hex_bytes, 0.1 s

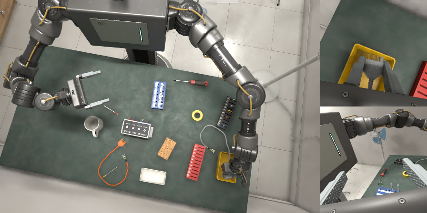R -226 770 216, 94 11 32, 32 0 -95, 110. L 360 1082 -175, -1 88 -47, -100 0 3, 34. Base. Camera 1944, 0 98 17, 100 0 0

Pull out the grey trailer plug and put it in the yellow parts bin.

8008008008008008000007B37F5884800800800FFF800800800
